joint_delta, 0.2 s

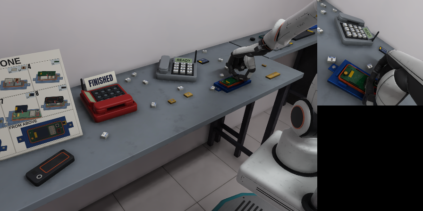R joints 43 -7 133 37 36 -78, 455 -229 23, 2 6 -100, 99 -17 1, 1, tips 25 50 152, 26 82 153, 9 62 99, -14 57 89, -30 56 79. Torso joints 384. Base. Camera -56 822 616, 57 -59 -56, -71 -71 2

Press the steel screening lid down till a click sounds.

R499492495481511516513t500491504i498510504m500501504r500500503l500499502 B500500500
